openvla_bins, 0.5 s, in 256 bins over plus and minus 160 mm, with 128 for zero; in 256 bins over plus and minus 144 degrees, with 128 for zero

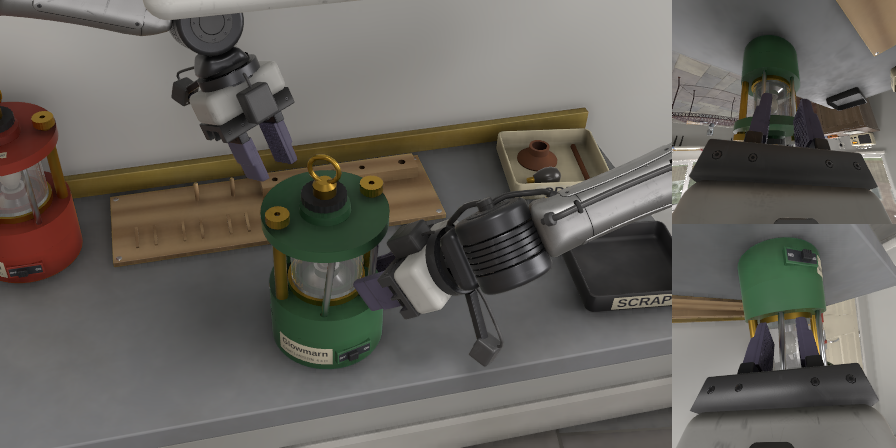R 49 63 968, -63 25 74, -53 55 -64, 30. L -77 -73 1016, 37 84 40, 75 -52 41, 30. Base. Camera 786, 0 -76 -65

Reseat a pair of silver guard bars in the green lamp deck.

128 128 128 128 128 128 82 129 188 138 112 127 113 81 128 128 128
